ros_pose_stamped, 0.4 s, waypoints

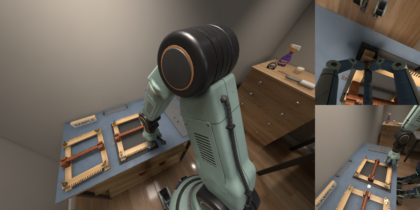R 326 86 52, 1 0 -100, 12 99 0, 8, tips 0 -14 132, 9 5 132, -10 7 132. Base. Camera 44 178 710, 61 -28 -74, -42 -91 0
pose: {position: {x: 0.3263, y: 0.0864, z: 0.0516}, orientation: {x: 0.062, y: 0.998, z: 0.002, w: 0.002}}
gripper: {position: 0.0085}
thumb: {thumb_x: 0.0000, thumb_y: -0.0140, thumb_z: 0.1319}
index: {index_x: 0.0093, index_y: 0.0051, index_z: 0.1323}
middle: {middle_x: -0.0097, middle_y: 0.0071, middle_z: 0.1323}
base: {forward: 0.0000, left: 0.0000, turn_left: 0.000}

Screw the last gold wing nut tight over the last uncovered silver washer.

pose: {position: {x: 0.3265, y: 0.0850, z: 0.0498}, orientation: {x: 0.490, y: 0.871, z: 0.002, w: 0.000}}
gripper: {position: 0.0000}
thumb: {thumb_x: 0.0000, thumb_y: -0.0080, thumb_z: 0.1281}
index: {index_x: 0.0054, index_y: -0.0001, index_z: 0.1291}
middle: {middle_x: -0.0057, middle_y: -0.0004, middle_z: 0.1283}
